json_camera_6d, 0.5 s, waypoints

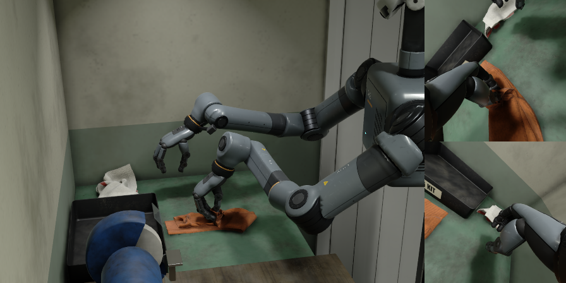R -124 80 1852, -7 93 36, -98 0 -20, 37, tips 17 20 124, 26 73 124, 6 73 125, -15 73 121. L 2 205 1741, 23 90 36, 97 -22 -8, 0, tips 16 -39 123, 24 -53 125, 6 -51 125, -13 -47 121. Base. Camera 1732, -2 -93 -38
{"right": {"position": [-0.124, 0.080, 1.852], "rotation": [0.184, 0.365, -0.913, -0.980, -0.001, -0.198], "gripper": 0.037, "thumb": [0.017, 0.020, 0.124], "index": [0.026, 0.073, 0.124], "middle": [0.006, 0.073, 0.125], "ring": [-0.015, 0.073, 0.121]}, "left": {"position": [0.002, 0.205, 1.741], "rotation": [-0.012, -0.371, 0.929, 0.972, -0.221, -0.076], "gripper": 0.000, "thumb": [0.016, -0.039, 0.123], "index": [0.024, -0.053, 0.125], "middle": [0.006, -0.051, 0.125], "ring": [-0.013, -0.047, 0.121]}, "base": [0.000, 0.000, 0.000]}

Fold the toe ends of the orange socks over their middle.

{"right": {"position": [-0.124, 0.081, 1.852], "rotation": [0.184, 0.365, -0.913, -0.980, -0.001, -0.198], "gripper": 0.023, "thumb": [0.018, 0.034, 0.121], "index": [0.025, 0.066, 0.123], "middle": [0.006, 0.069, 0.124], "ring": [-0.015, 0.071, 0.121]}, "left": {"position": [0.001, 0.205, 1.742], "rotation": [-0.015, -0.369, 0.929, 0.973, -0.218, -0.071], "gripper": 0.000, "thumb": [0.018, -0.038, 0.121], "index": [0.025, -0.060, 0.124], "middle": [0.006, -0.062, 0.124], "ring": [-0.014, -0.063, 0.122]}, "base": [0.000, 0.000, 0.000]}
